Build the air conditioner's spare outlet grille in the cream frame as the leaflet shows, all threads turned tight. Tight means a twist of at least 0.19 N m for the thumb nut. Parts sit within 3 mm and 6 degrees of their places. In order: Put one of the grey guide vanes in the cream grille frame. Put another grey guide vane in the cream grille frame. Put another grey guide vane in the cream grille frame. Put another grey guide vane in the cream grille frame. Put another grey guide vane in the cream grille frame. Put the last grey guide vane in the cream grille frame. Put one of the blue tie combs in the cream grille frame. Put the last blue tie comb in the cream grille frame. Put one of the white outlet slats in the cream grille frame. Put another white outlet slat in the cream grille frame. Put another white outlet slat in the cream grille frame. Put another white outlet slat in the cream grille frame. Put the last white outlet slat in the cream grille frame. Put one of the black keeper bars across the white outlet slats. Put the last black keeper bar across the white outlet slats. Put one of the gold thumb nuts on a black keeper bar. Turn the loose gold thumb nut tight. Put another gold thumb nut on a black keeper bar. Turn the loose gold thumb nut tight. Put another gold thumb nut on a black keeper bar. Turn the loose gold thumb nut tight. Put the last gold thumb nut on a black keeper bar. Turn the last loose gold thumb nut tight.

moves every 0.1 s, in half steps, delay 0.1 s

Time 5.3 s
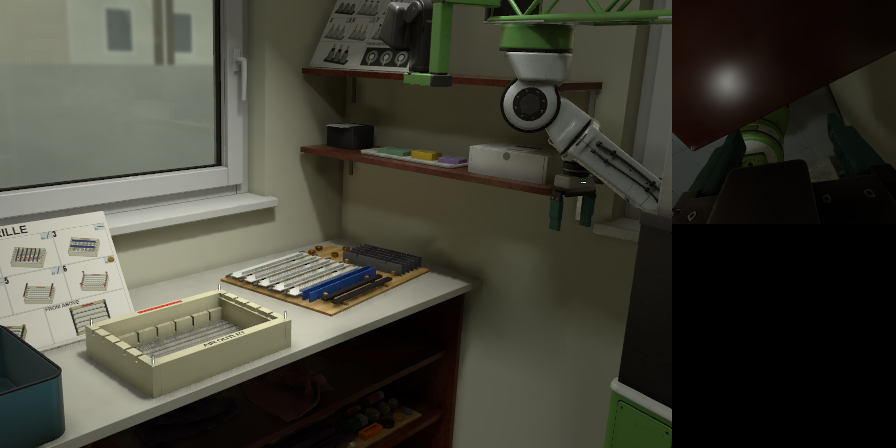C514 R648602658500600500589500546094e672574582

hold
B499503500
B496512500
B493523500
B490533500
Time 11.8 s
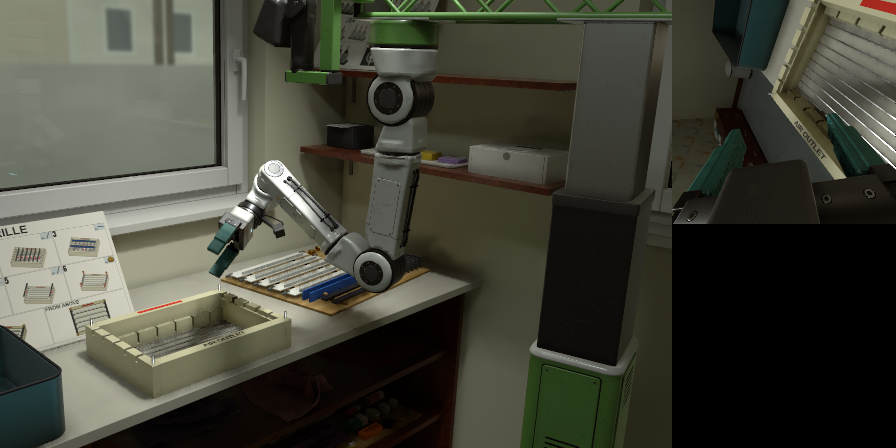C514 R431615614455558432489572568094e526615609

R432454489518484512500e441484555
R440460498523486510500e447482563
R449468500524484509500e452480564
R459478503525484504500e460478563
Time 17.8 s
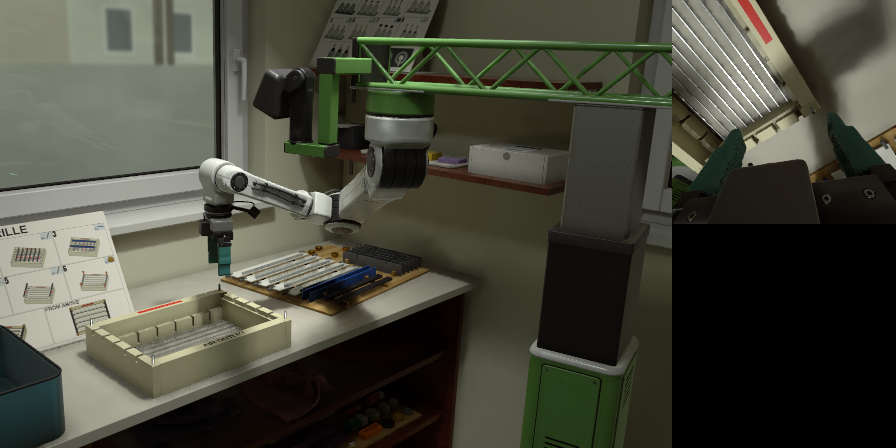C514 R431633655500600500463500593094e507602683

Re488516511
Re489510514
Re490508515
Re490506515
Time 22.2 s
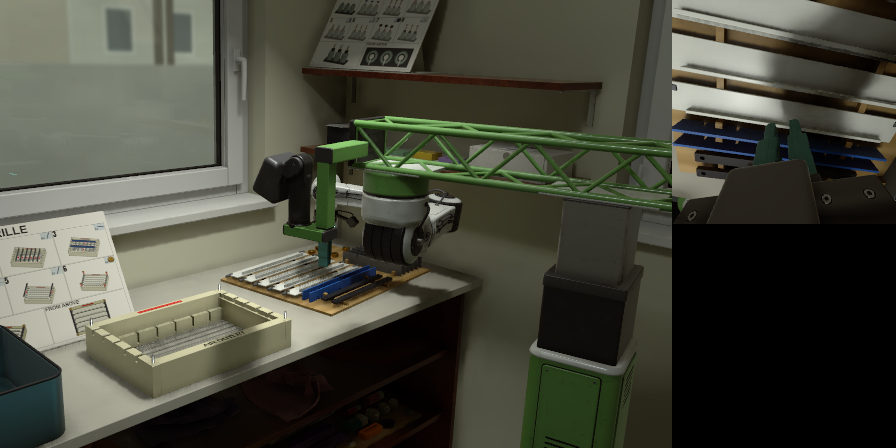C514 R499653731500600500532500595014e573602690

R579514583501524498500
R581510582501522498500
R579506581500522500500
R581500582502522501500e495496503
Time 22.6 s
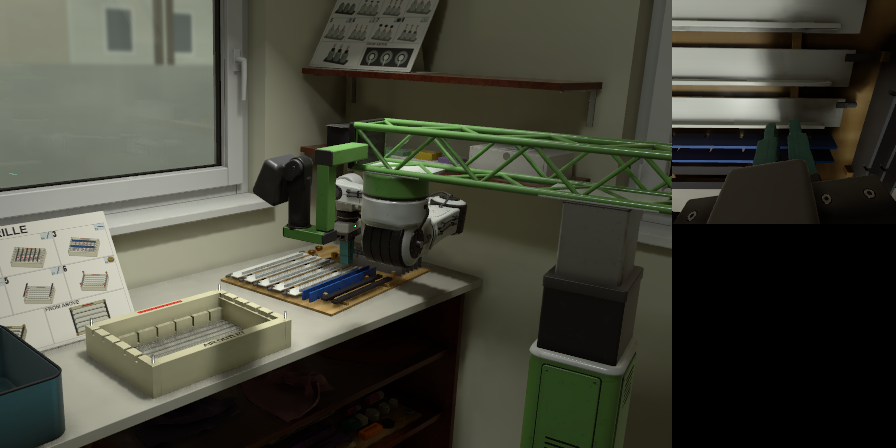C514 R516656749500600499547501588014e576603688

R577496577503520500500e489490507
R571494569501518498500e485486509
R553498552501514498500
R535498536501510498500
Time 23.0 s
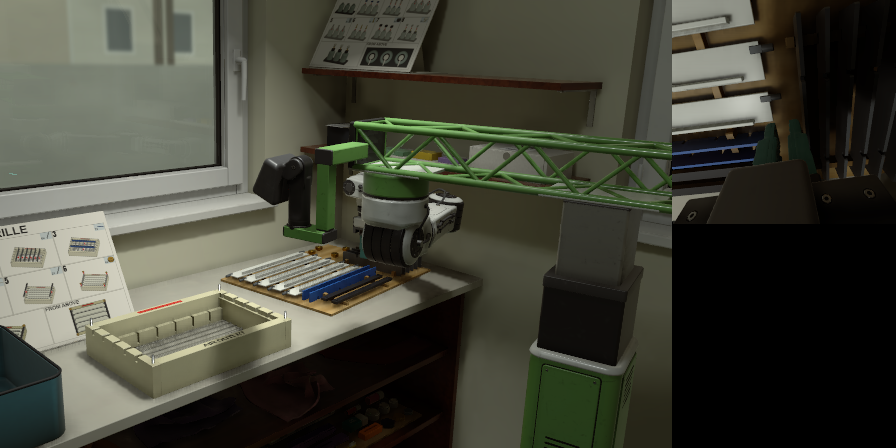C514 R532656764500600499560501580014e574602689

R516498518
hold
hold
hold
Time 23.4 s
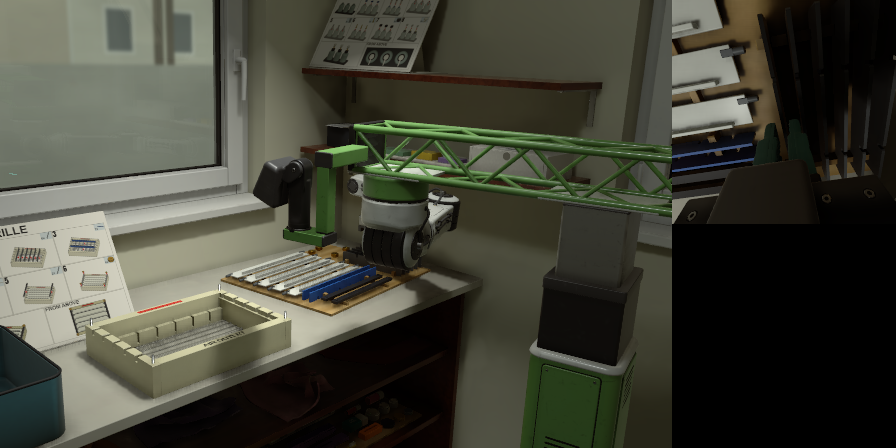C514 R535656768501600500562500578014e572601691

hold
hold
R500500500
hold
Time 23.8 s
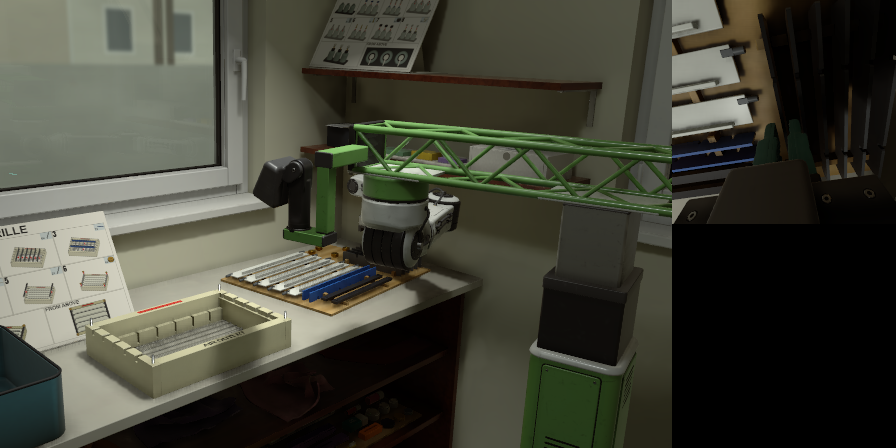C514 R535656768501600500562500578014e572601690

hold
R500512500500500503500
R497522500
R497528500
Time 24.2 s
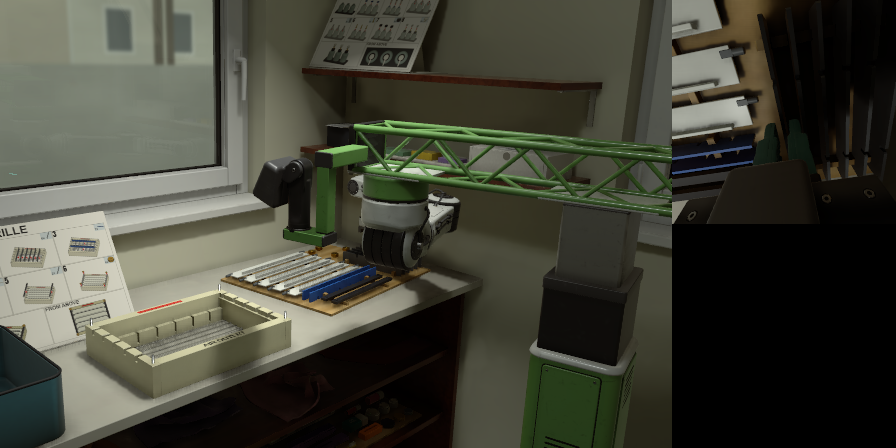C514 R535658768499600500562500578014e572602690

R500526500
R503526500
R500522500
R498514499
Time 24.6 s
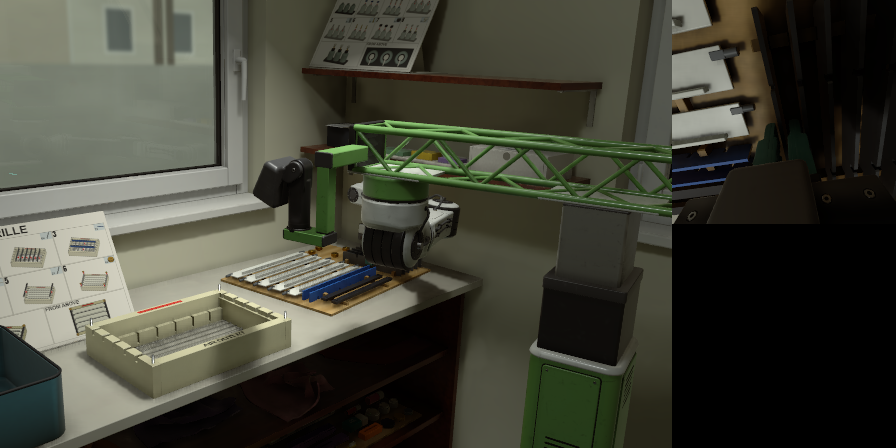C514 R535663768499600500562500578014e572606690

hold
hold
R500498500500502500486
hold
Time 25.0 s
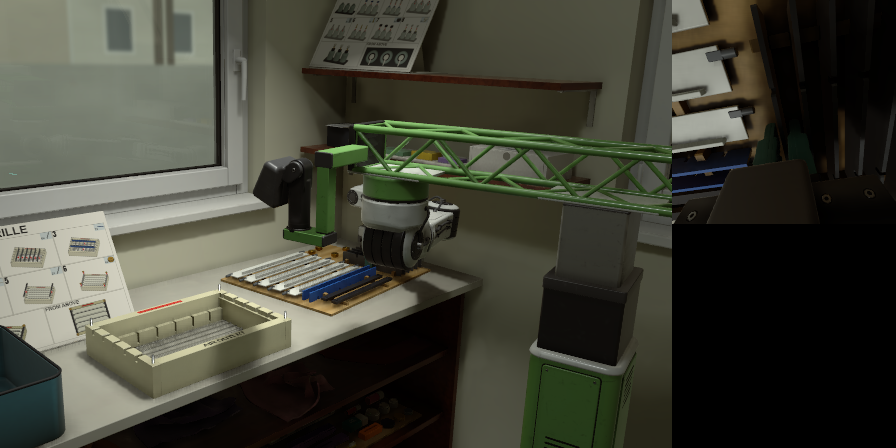C514 R534664768499600500562500578014e572607690

hold
R500500500
hold
hold
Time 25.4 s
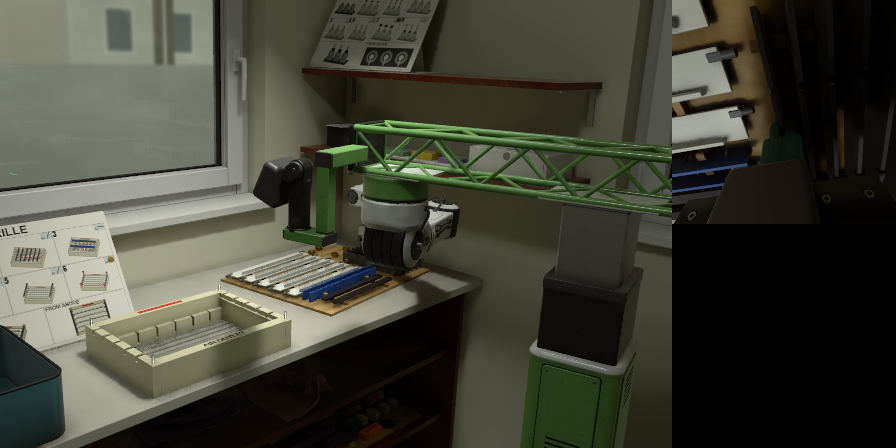C514 R534664768499600500563500578004e572607690

hold
hold
R500484500
R500468500
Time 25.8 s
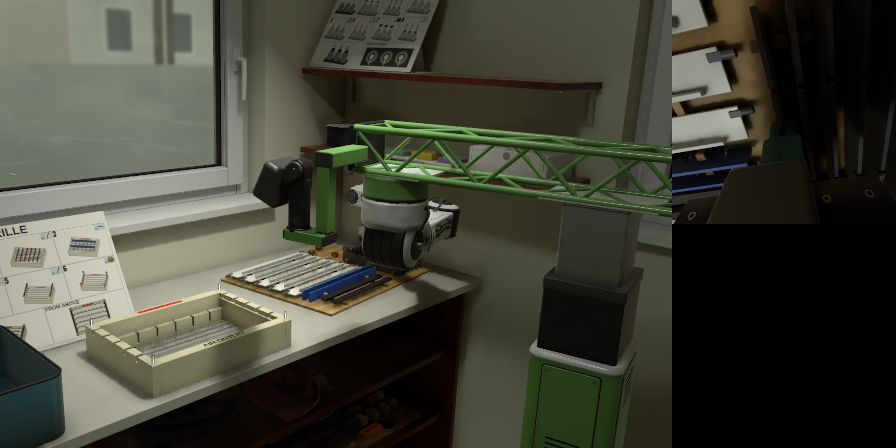C514 R534664768499600500563500578003e572607690

R497464495
R488470486500498500500e509482495
R475472467e519482492
R460472451500498500500e526484487
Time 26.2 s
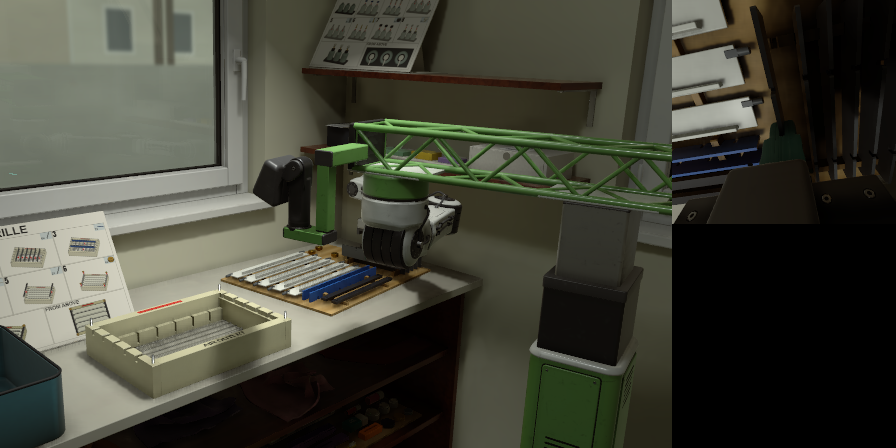C514 R533657766499600500562500578003e573604690

R448476433
R440470427500498500500
R435476421
R432478415499496502500e509492495
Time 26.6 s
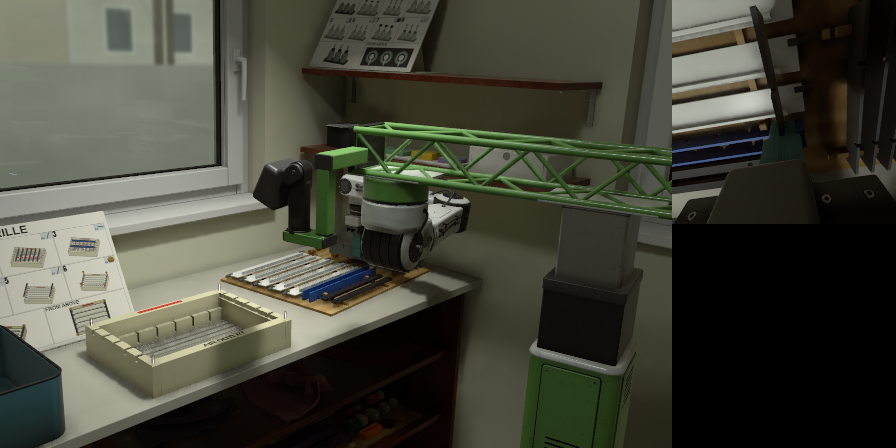C514 R522652752500600501561499579003e578601687

R432478413e504488498
R432480413e499486502
R430484411
R430482411
